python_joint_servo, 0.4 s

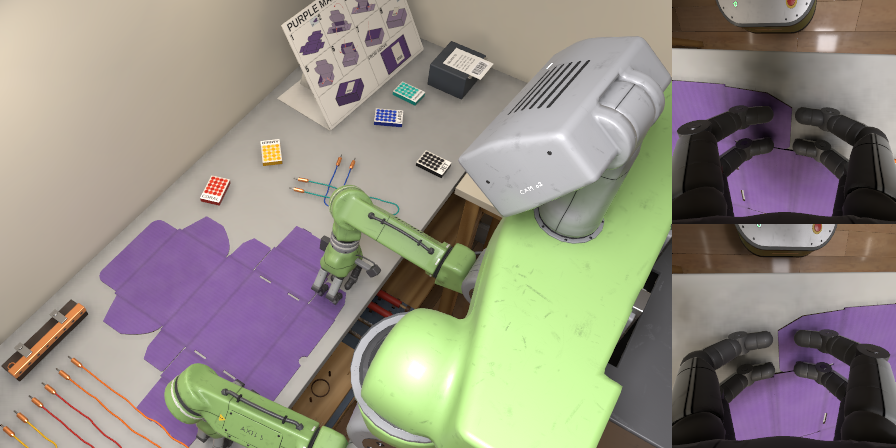R joints -1 -22 41 77 51 -117 -49, 413 -142 780, 0 21 -98, 0 98 21, 19, tips 18 -17 130, 18 18 131, -18 18 131, -18 -18 130. L joints 10 -23 46 71 51 -118 -60, 414 209 780, 0 -20 -98, 0 98 -20, 19, tips 18 17 129, 18 -18 130, -18 -18 130, -18 17 129. Torso joints 751. Base. Camera 1 453 2043, 33 -48 -81, -83 -56 0
right.servo_j([-0.010, -0.384, 0.712, 1.336, 0.892, -2.037, -0.861])
right.gripper.move(0.019)
right.move_thumb(0.018, -0.017, 0.130)
right.move_index(0.018, 0.018, 0.131)
right.move_middle(-0.018, 0.018, 0.131)
right.move_ring(-0.018, -0.018, 0.130)
left.servo_j([0.182, -0.400, 0.795, 1.246, 0.893, -2.062, -1.042])
left.gripper.move(0.019)
left.move_thumb(0.018, 0.017, 0.129)
left.move_index(0.018, -0.018, 0.130)
left.move_middle(-0.018, -0.018, 0.130)
left.move_ring(-0.018, 0.017, 0.129)
torso.move(0.751)
base.move(0.000, 0.000, 0.000)

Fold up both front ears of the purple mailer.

right.servo_j([-0.045, -0.388, 0.720, 1.335, 0.893, -2.033, -0.826])
right.gripper.move(0.020)
right.move_thumb(0.018, -0.018, 0.131)
right.move_ring(-0.018, -0.018, 0.131)
left.servo_j([0.148, -0.411, 0.804, 1.247, 0.898, -2.058, -1.009])
left.gripper.move(0.020)
left.move_thumb(0.018, 0.019, 0.131)
left.move_index(0.018, -0.019, 0.130)
left.move_middle(-0.018, -0.019, 0.130)
left.move_ring(-0.018, 0.018, 0.131)
